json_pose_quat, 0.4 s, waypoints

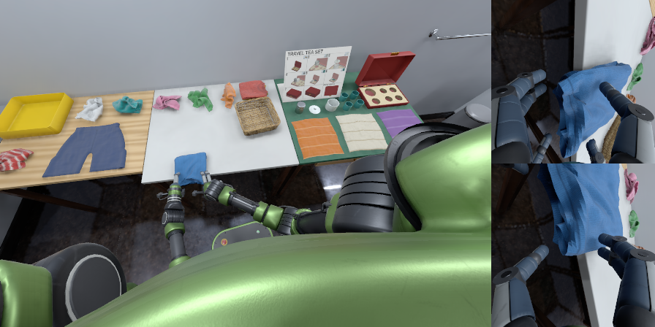R 460 117 783, 79 23 -57, 61 -20 77, 75, tips 0 -47 145, 12 45 146, -12 45 146. L 485 249 785, 72 -1 -70, 69 -17 71, 81, tips 0 50 146, 12 -48 147, -12 -49 147. Base. Camera 91 -16 1658, 42 -12 -90, -27 -96 0
{"right": {"position": [0.460, 0.117, 0.783], "rotation": [0.204, 0.653, 0.597, 0.419], "gripper": 0.075, "thumb": [0.000, -0.047, 0.145], "index": [0.012, 0.045, 0.146], "middle": [-0.012, 0.045, 0.146]}, "left": {"position": [0.485, 0.249, 0.785], "rotation": [0.254, 0.705, 0.594, 0.293], "gripper": 0.081, "thumb": [0.000, 0.050, 0.146], "index": [0.012, -0.048, 0.147], "middle": [-0.012, -0.049, 0.147]}, "base": [0.000, 0.000, 0.000]}

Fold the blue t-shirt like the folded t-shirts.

{"right": {"position": [0.497, 0.114, 0.793], "index": [0.012, 0.046, 0.146]}, "left": {"position": [0.520, 0.240, 0.792], "rotation": [0.253, 0.705, 0.594, 0.293], "thumb": [0.000, 0.050, 0.145], "index": [0.012, -0.048, 0.146]}}
